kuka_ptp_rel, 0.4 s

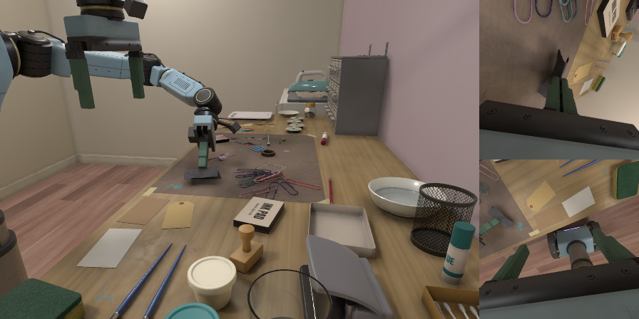R joints 106 -2 -88 69 -76 98 -109, 450 69 249, 0 0 -100, 0 -100 0, 110. L joints 69 69 -88 90 132 -48 16, 481 305 43, 25 -71 -66, 23 -62 75, 2. Torso joints 174. Camera 843 -338 312, -35 88 -33, 93 37 -2

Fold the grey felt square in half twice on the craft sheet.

L: PTP_REL {A1 -6.04, A2 0.10, A3 3.05, A4 -3.62, A5 8.94, A6 -0.08, A7 -10.59}
L: GRIP(0.0)
